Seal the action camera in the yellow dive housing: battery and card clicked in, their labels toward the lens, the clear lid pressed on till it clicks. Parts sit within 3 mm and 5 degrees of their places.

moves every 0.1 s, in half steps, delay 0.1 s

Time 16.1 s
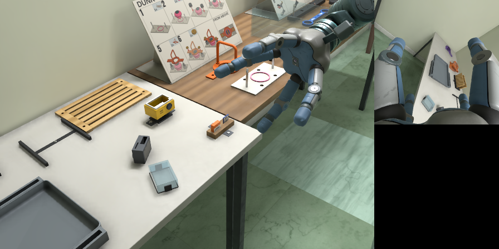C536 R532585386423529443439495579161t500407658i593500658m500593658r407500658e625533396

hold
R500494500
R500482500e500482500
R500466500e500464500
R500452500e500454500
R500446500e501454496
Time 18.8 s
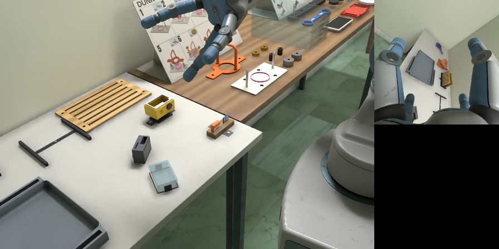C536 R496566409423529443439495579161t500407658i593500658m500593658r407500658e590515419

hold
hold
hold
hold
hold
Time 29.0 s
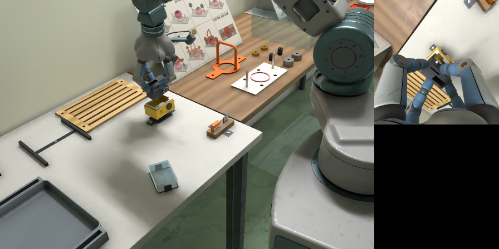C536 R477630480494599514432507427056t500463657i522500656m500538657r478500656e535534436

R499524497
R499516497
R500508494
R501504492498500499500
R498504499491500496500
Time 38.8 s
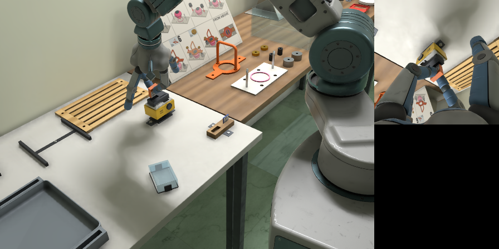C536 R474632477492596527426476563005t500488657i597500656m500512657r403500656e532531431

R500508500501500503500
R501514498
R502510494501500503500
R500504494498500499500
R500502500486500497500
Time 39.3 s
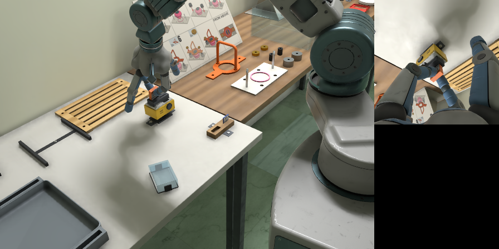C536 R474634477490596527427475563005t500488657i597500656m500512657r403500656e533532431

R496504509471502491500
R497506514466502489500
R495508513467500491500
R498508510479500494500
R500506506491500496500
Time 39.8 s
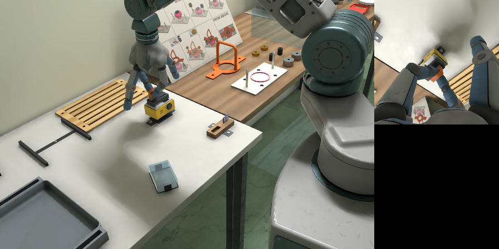C536 R473636478497600506426494567005t500488657i597500656m500512657r403500656e529537440

R500504500
hold
R502500501
hold
Rt500510495m500483490
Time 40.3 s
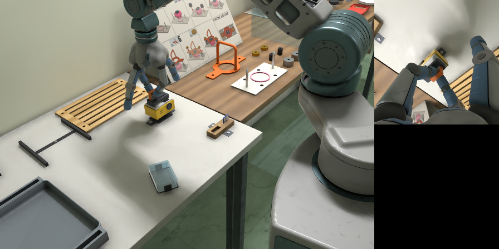C536 R473637479498600501426498567005t500488657i597500656m500512657r403500656e528539442

Rt500503498m500494497
Rt500499500m500501500
Rt500497500m500503500
Rt500495500m500505500
Rt500494500i513500493m500506500r488500494
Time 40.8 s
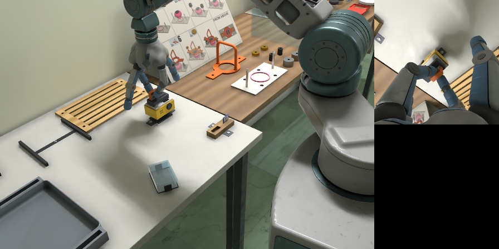C536 R473637479498600502426498567010t500486657i597500656m500514657r403500656e528539442

Rt500496500i515500491r480500489
Ri518500488r483500490
R500496500i514500490m500501500r486500490
R500480500i512500491r490500492
R500464500498496499500t500504500i509500493m500495500r492500493
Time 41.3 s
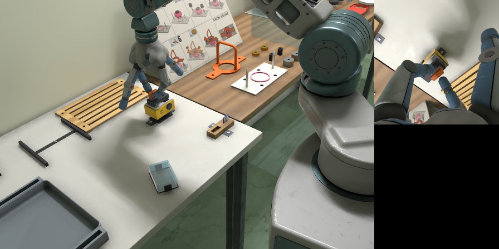C536 R473636479498600502426498567021t500480657i615500645m500520657r384500645e528539442

R500470500498472499500
R499488502501446498500t500504500m500495500
R500500500501430498500t500504500m500495500e504510501
R498500499501424498500t500504500m500495500
R500500500501424498500t500504500m500495500
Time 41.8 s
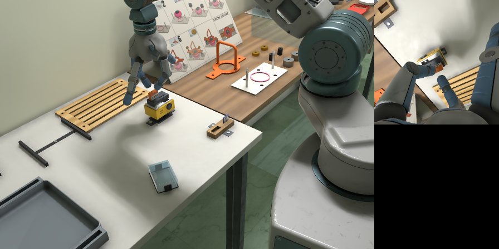C536 R473631479499600501408499539010t500485657i624500638m500514658r377500638e529538441

R500500500500424500500t500504500m500495500
R500500500500422500500t500504500m500495500
R502498501501422498500t500504500m500496500
R500500500501424498500m500499499
R498500499500428500500t500504498i499500501m500492496r501500501
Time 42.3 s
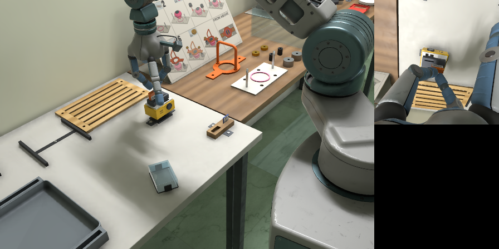C536 R473631479499600500405499469000t500491658i624500638m500508658r376500638e529538442

R500500500500436500500t500505497i494500505m500491495r505500505e506510502
R500502500500448500500t500503498i494500506m500493497r506500505
R500514500500470500500i494500505r507500505
R500526500i494500504r506500504
R500534500i497500503m500495497r506500504
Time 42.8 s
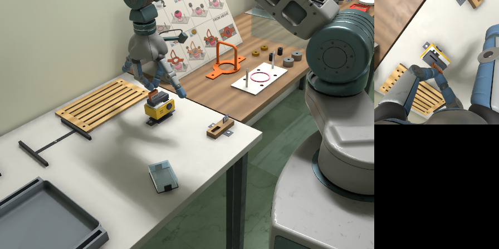C536 R473632479499600500432500426000t500492657i619500643m500507658r382500643e530540442

R501536498t500505497i496500503m500491495r502500502
R500538500t500511494i495500504m500483490r502500502
R501540498t500515491m500477485r505500503
R501538498499500497500t500515492i494500504m500478486r507500505
R502524501r507500505
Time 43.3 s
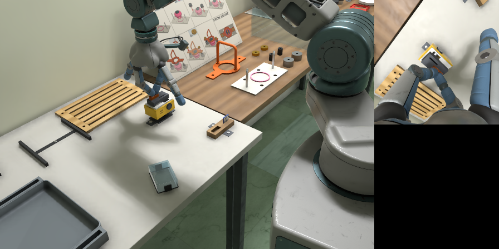C536 R473638479499600501433500426000t500492656i612500648m500505656r388500647e528543443

R503516499i496500503r507500504
Ri495500503r507500504
R503518499
R503524499i499500500r506500503
R503532499i499500501
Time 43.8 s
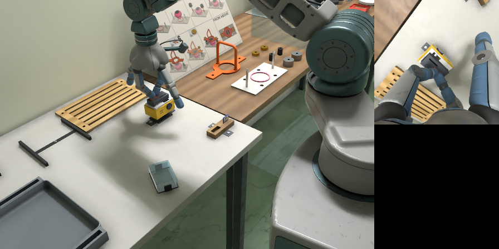C536 R473639479499600501433500426000t500493656i605500653m500505656r398500654e528543443

R503534499i497500501
Ri497500501
Ri500500499
Ri497500501
R503530499i495500502
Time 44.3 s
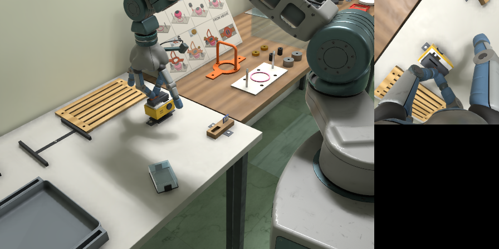C536 R473639479499600501433500426000t500493656i603500653m500505656r402500656e528543443

R503514499
R504492500499504497500m500479486
R515472495498514499500t500508495i506500497m500487491r494500497
R532454491500528500500t500497499i517500490m500502498r483500490
R558466484500548500500t500489501i521500487m500512501r481500488
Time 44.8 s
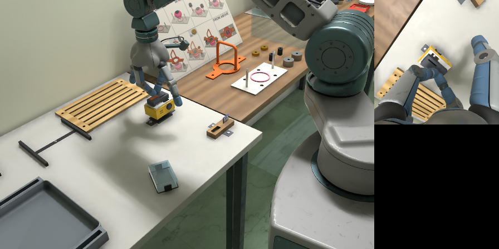C536 R475635478500600500428500431000t500492657i601500654m500506657r399500654e529541442

R575488478500566500500t500489501i518500487m500513501r483500488
R586498474500576500500i512500490r487500490
R590500474500580500500i507500494e571466479
R590500474498578499500i503500498
R590500474497578501500
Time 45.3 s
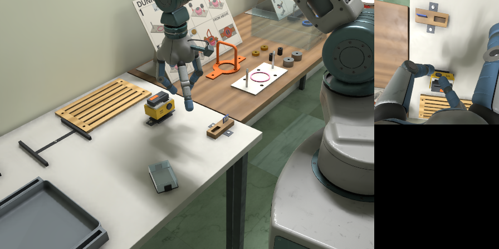C536 R496632472500600501401500487019t500481657i623500638m500519657r377500639e545530437

R588500475497578501500
R588502475498578499500
R582510477498572499500
R571522479498564499500i500500499
R551540486498544499500
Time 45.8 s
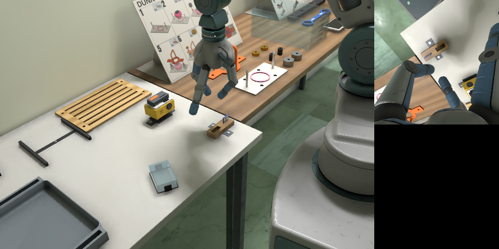C536 R519634465499600501416499554020t500481657i624500639m500519657r376500638e562522431

R529554492500526500500
R512556496501512498500
R505544498
R500524500500500500500
R500508500
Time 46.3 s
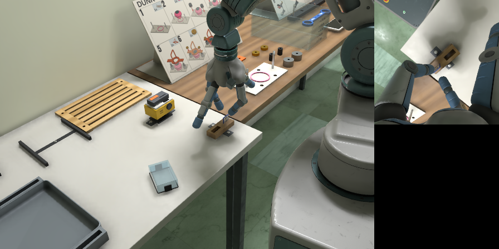C536 R525646464500600500427500568020t500481657i624500638m500519657r376500638e561525434

hold
hold
R500514500t500502499m500497499e499514504
R500526500t500506497i498500502m500490495r502500502
R500530500t500502499i500500499m500496498r501500500
R498524499t500506498i498500502m500491496r502500502
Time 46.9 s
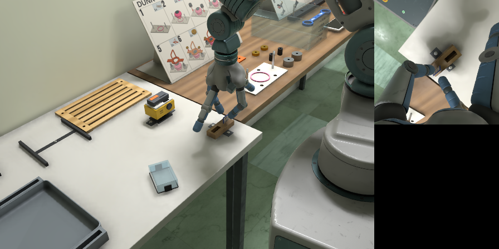C536 R525649464500600500426500568014t500483656i624500639m500516656r376500638e560527435

R500514500t500509495i495500504m500486492r505500505
Rt500511494i493500506m500484491r507500506
Rt500496502i502500498m500505503r498500498
Rt500499501i499500500m500499500r498500498
Rt500505498i496500503m500491495r502500502
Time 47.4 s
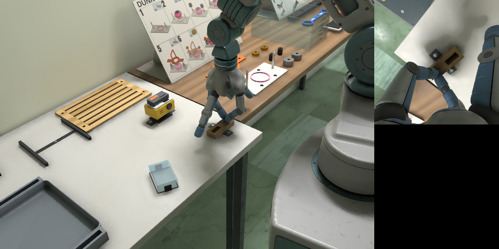C536 R524652464500600500426499568000t500489653i619500643m500507652r381500643e558529436

Rt500509495i493500505m500487492r507500505
R500490500t500507496i493500505r507500505
R500474500i493500505r507500505
R500462500t500506497i493500505r507500505
R500458500i493500505m500489494r507500505
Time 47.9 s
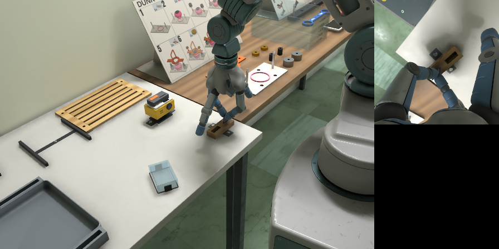C536 R524650464500600501426499568000t500490653i612500647m500507652r386500646e559528435

R498456499i493500504r507500505
R498460499i492500504r507500504
R500476500
Rt500507496i494500503m500489493
Rr503500502
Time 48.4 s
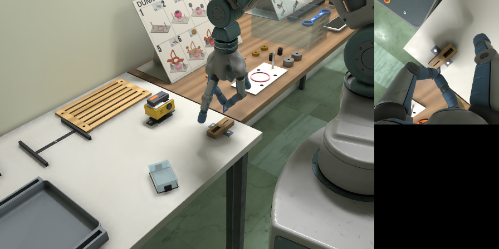C536 R524640464500600501426499568000t500490653i602500654m500506652r397500653e564523431

R500500500r504500502
R498496499
R497476501r501500500
R490454503502500501500r501500500
R463446511509498504500
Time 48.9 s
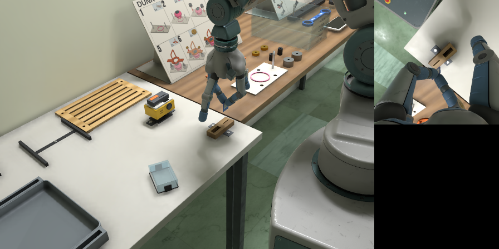C536 R524638464500600500426500568000t500490653i598500656m500506652r401500655e565522431

R432452520517498505500
R405472529524498505500
R389488535529498507500
R384496538531496508500
R386498537531496508500e424526496
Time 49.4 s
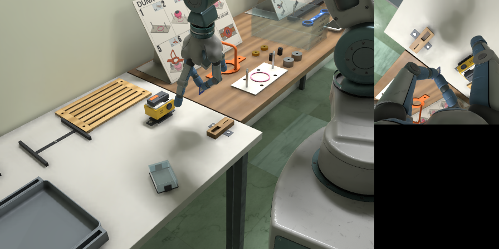C536 R505628470495598517426485565000t500490653i598500656m500506652r402500655e557521428

R397506532529498507500e431534494
R416516527525498508500e437532496
R448528518517498507500
R477534510
R496524505504500501500
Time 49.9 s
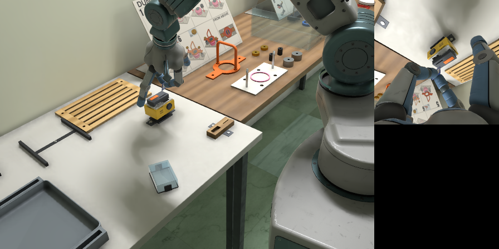C536 R481631478489592538425467558000t500490653i598500656m500506652r402500655e540528427

hold
hold
hold
R500506500498500499500
R498512499
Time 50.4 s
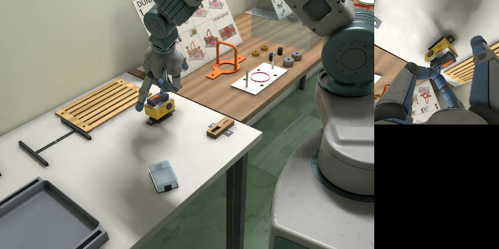C536 R481634479488591539426466558000t500490653i598500656m500506652r402500655e538530428

R498512499497500497500
R498506499492502493500
R495502502482504486500
R489502506473506481500
R487502510467506480500
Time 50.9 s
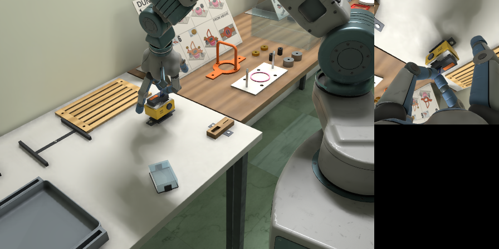C536 R480635479494594533425474561000t500490653i598500656m500506652r402500655e535532430

R487504510466504482500
R492508510468504487500
R496512509472502495500
R501514509478500502500
R504516506484500507500
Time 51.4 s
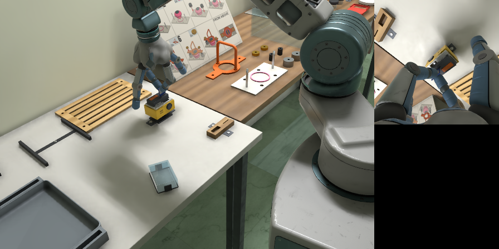C536 R478635481507600506426501567000t500490653i598500656m500505651r402500655e527539440

R502514501491500505500
R500512500t500508496m500492496r501500500
hold
hold
R497498497502498501500
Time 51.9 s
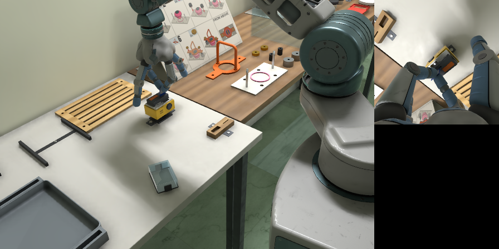C536 R479636482504600499426504567000t500489654i598500656m500505651r403500656e529540444

R498488495504498501500
R500488496509500504500
R504492495515500506500
R504496495519498507500
R504498495519498507500
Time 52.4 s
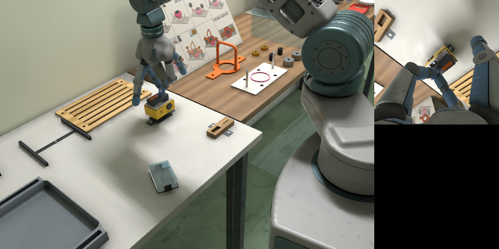C536 R479634481501600505425498567000t500489654i598500656m500505652r403500655e531537441

R504498495519498506500
R505498493519498506500
R503498493519498507500
R502498494519498507500
R502500494519498506500t500509495e511496477
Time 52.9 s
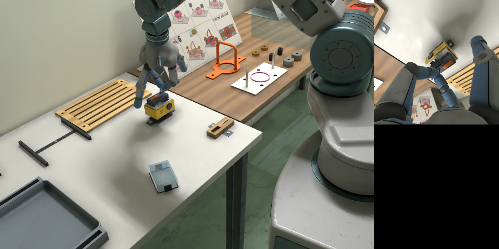C536 R480633480495597522425482563000t500489654i598500656m500505652r403500655e535532434

R504500495519498506500
R504500495517498507500
R501500496513500505500
R501500498508500501500
hold
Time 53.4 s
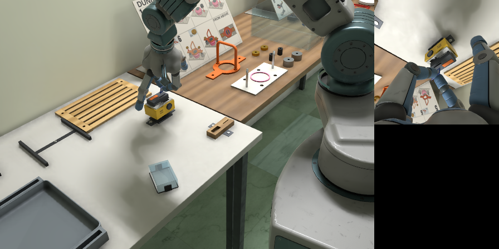C536 R481633479489592537425468558000t500490654i598500656m500506652r403500655e538530428

hold
hold
R498502499494500498500
R498504499488500497500
R497506501486500497500
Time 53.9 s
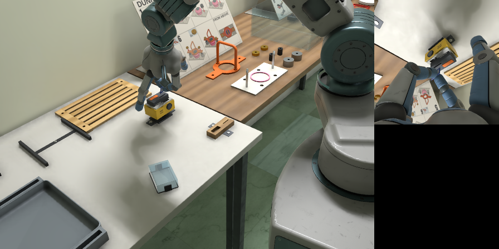C536 R480633479490593536425469559000t500490654i598500656m500506652r403500655e537530428

R499506502487500495500
R499506502491500496500
R499508502
R501506498497502497500
R499504497494502493500t500510495m500492496
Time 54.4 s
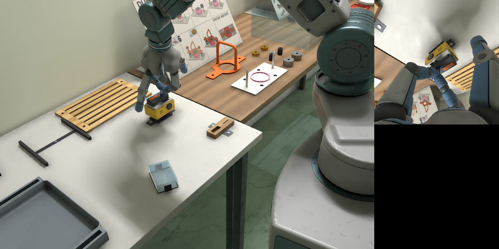C536 R480635479493596528424476561000t500490654i598500656m500506652r403500655e536532432

R493502501484504487500
R491502507473506483500
R487502510467506480500
R489502511466506482500
R492504510468504489500
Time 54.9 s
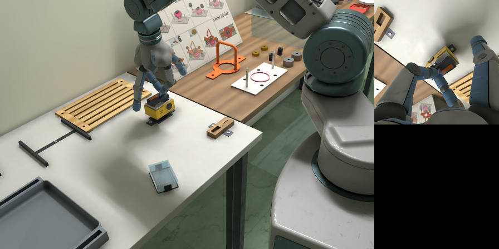C536 R479636480507599508426500567000t500490654i598500656m500506653r403500655e528537438

R498506510472502495500
R503506510480500503500
R504506506488500508500
R506504502493500506500
hold
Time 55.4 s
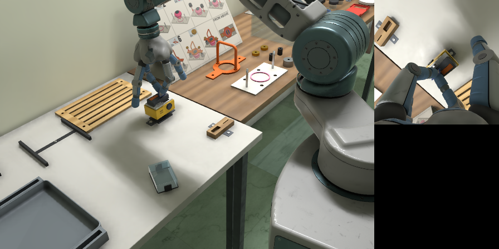C536 R479637481508599489426513566000t500490654i598500656m500506653r403500655e525544448

hold
R500504500
R500508500t500508495m500493496
Rt500503499m500498499
Rt500499500m500501500
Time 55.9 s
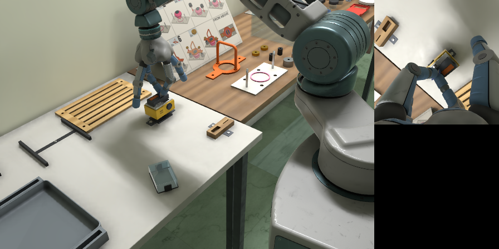C536 R479638481507599488426514566000t500490654i598500656m500506653r403500655e526545448

Rt500497500m500503500
Rt500496500m500504500
hold
Rt500497501i509500495m500505502r491500496
Rt500496502i517500490m500507503r486500492
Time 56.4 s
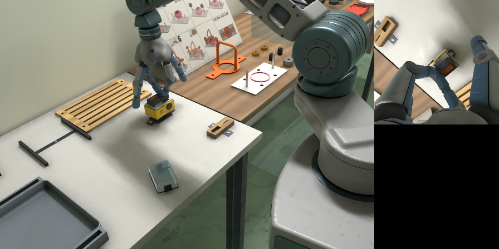C536 R479638481507599488426513566006t500486655i598500655m500511653r403500655e526545448

R500496500t500495502i518500489m500508503r481500489
R500478500i516500489m500506503r483500488
R500460500499496502500t500503501i513500490m500500502r486500489
R500468500500472504500t500503501
R503488499501446509500t500504500m500496500e517496494
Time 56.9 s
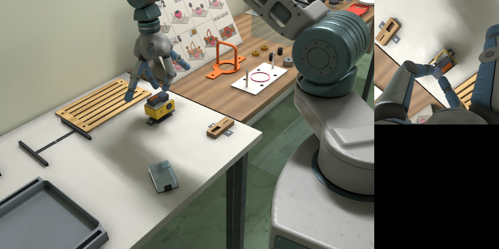C536 R479633481507599488424513563016t500483657i621500640m500518657r379500641e527543448

R501498498500430511500t500505500m500496500e517500494
R503500499503426510500t500505500m500496500
R501500498503424510500t500505500m500496500
R501500498503424508500t500505500m500496500
R503498499503424508500t500505500m500496500
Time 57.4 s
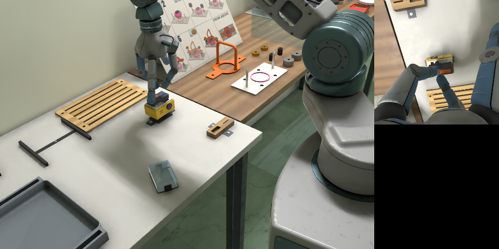C536 R479632481504600493400504504003t500490658i624500638m500512657r376500639e530542446

R501498498503424508500t500504500m500496500e516502493
R501498498504424506500m500495500
R502500501505426504500t500504498m500496498
R501500498505436504500t500505498i497500503m500494497r502500502
R501502498503450503500i495500504r504500504
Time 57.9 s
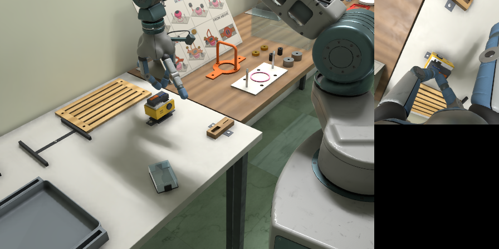C536 R479632481501600499420500440000t500493658i624500638m500509658r376500639e534541444

R500514500502470501500t500504498i495500505r505500504
R500528500i495500504r504500504
R498534499i494500504r503500503
R500532500i496500503r504500503
R500528500t500503498i495500503m500495497r502500501
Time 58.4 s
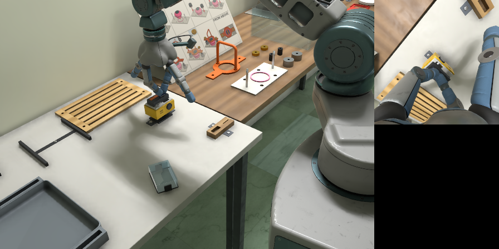C536 R479638481500600500433500426000t500494658i616500645m500509658r382500644e533542444

R502530501t500505497i497500502m500491495
R502532501t500511493i496500503m500483490r504500503
Rt500515491i495500504m500476486r507500505
Ri493500504m500477486r507500505
R502530501i493500504r507500505
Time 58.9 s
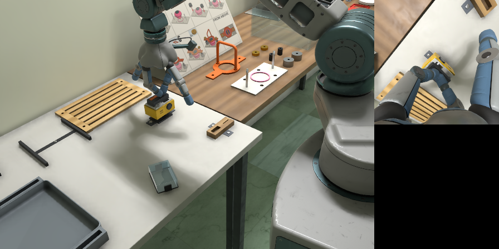C536 R479638481499600500433500426000t500495656i610500649m500508656r388500648e533543444

R502526501i493500504r507500504
R502502501i493500504r506500504
R502478501i493500503
R502474501i495500502r504500502
Rr501500500
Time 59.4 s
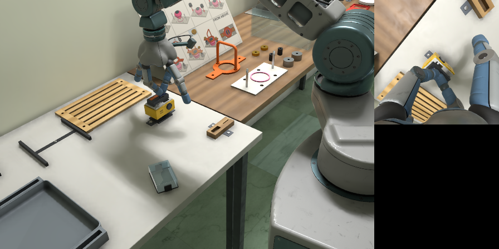C536 R479636481500600500433500426000t500495657i599500655m500508657r397500654e533542444

Ri499500501
Rr502500501
R500498500t500513492m500481488r503500501
Rt500501500m500492496r504500502
Rt500473508i498500501m500526508r504500502
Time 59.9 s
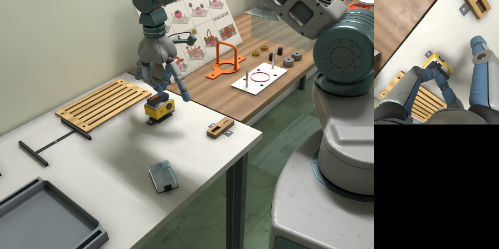C536 R479635481500600500433500426000t500495657i598500656m500508657r400500655e534541443

Rt500434507i497500501m500563507r505500502
Rt500424501i496500501m500576502r505500502
Rm500559495
Rt500474494m500536492
Rt500487495
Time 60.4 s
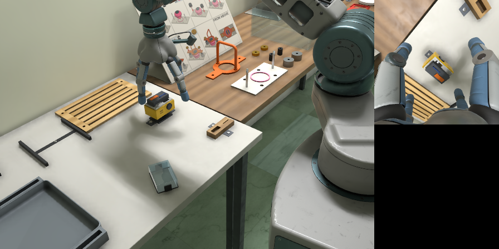C536 R479635481500600500433500426146t500416661i593500657m500582662r406500657e534541443

Rm500508497
R499498497t500502498i493500500m500497498r506500500
R501482487500502500500t500511499i487500500m500489499r512500500e510494491
R501468470500506500500t500511500i488500500r512500500
R503474434500514500500t500511500i488500500m500489500r511500500
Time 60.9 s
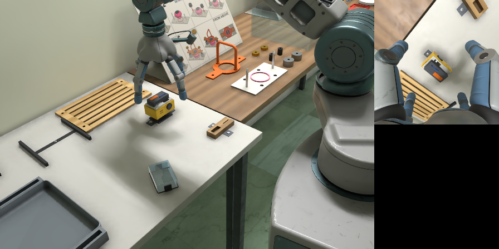C536 R479632479500600500432500427150t500416658i584500658m500585658r414500658e534541443

R503492400500520500500t500512500i488500500m500489500r511500500
R503502379500522500500t500511500i488500500m500489500r511500500
R505504373500524500500t500511500i488500500m500489500r511500500
R505504373498524499500t500511500i488500500m500489500r511500500
R505504373498524499500t500504500i495500500m500489500r511500500e515482446
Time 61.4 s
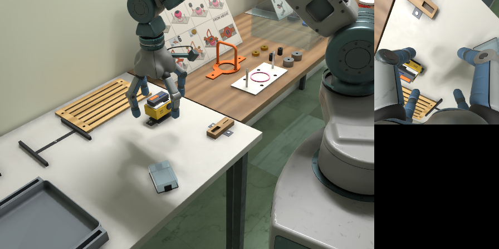C536 R480631451500600501419500441118t500433658i567500658m500569658r430500658e539531429

R506504371498524499500t500504500i495500500m500496500r504500500
R505506373498524499500t500504500i497500500m500496500r504500500
R503514385497522501500t500502500i496500500m500497500r503500500
R502526404498520499500t500507499i488500499m500488499r512500499
R503544434498514499500t500503500i495500500m500496500r504500500
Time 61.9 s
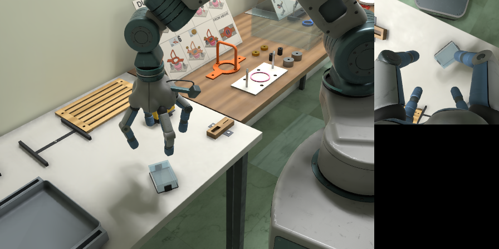C536 R481633419499600500408500460102t500440658i560500658m500561658r439500658e541527415

R500558461t500500499i502500500m500501500r499500500
R500558483500502500500t500497500m500504500r496500500
R500546496t500498500i504500500
R500526500
hold
